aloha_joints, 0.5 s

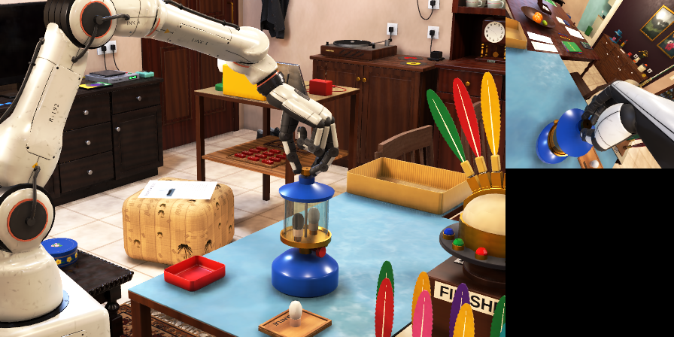R joints -8 21 88 -53 62 52, 726 4 1069, -2 -1 -100, 73 -68 -1, 16, tips 21 46 176, 34 84 179, 8 84 177, -14 58 84, -30 58 76. Torso joints 521. Camera -313 -1223 1549, 56 78 -29, 81 -59 0
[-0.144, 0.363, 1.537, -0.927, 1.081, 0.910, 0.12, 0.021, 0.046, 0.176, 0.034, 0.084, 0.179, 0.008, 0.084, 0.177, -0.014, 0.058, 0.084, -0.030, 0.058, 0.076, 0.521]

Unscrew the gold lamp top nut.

[0.002, 0.280, 1.649, -0.318, 0.682, 0.051, 0.01, 0.023, 0.070, 0.169, 0.031, 0.071, 0.174, 0.008, 0.076, 0.174, -0.015, 0.060, 0.079, -0.031, 0.059, 0.072, 0.521]
